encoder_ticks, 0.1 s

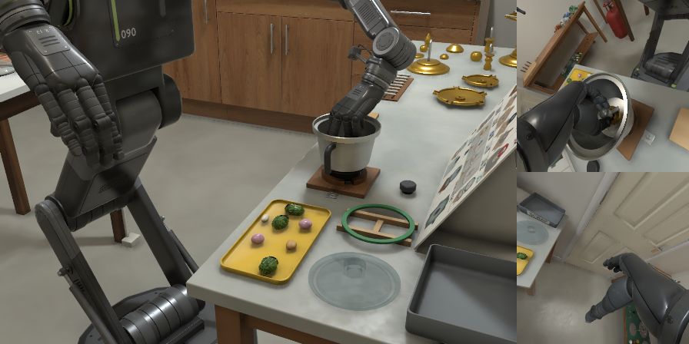R joints 51 76 -25 117 -107 87 -148, 424 -379 320, 0 0 -100, 100 0 0, 96, tips 15 -12 123, 21 106 124, 4 106 125, -13 107 122, -28 104 102. L joints 85 56 -106 90 127 -62 -89, 410 240 87, 0 0 -100, 30 95 0, 16, tips 16 -32 124, 24 -61 125, 7 -64 125, -11 -43 56, -22 -42 51. Torso joints 338. Base. Camera 991 -700 584, -59 67 -46, 76 65 -3
2627,2911,1766,3382,827,3034,368,96,15,-12,123,21,106,124,4,106,125,-13,107,122,-28,104,102,3012,2680,841,3069,3489,1338,1033,16,16,-32,124,24,-61,125,7,-64,125,-11,-43,56,-22,-42,51,338,0,0,2048

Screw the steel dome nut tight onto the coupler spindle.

2626,2912,1765,3382,826,3032,367,96,15,-12,123,21,106,124,4,106,125,-13,107,122,-28,104,102,3021,2641,827,3027,3505,1272,937,1,16,-57,113,21,-48,120,6,-51,120,-11,-42,56,-21,-41,51,338,0,0,2048
